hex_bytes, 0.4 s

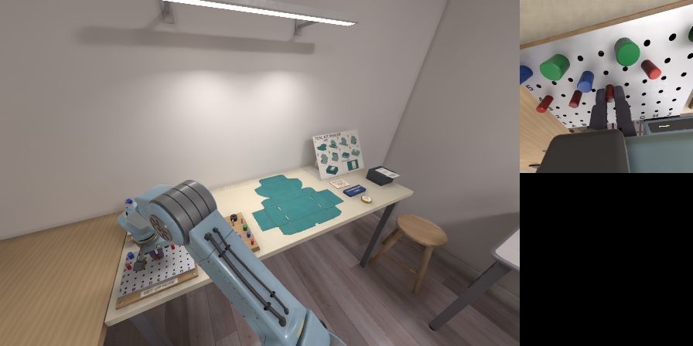R -383 587 402, 0 100 1, 91 0 42, 10. Camera 610, 0 50 87, 100 0 0

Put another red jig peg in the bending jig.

8007FC7F6800800800A64
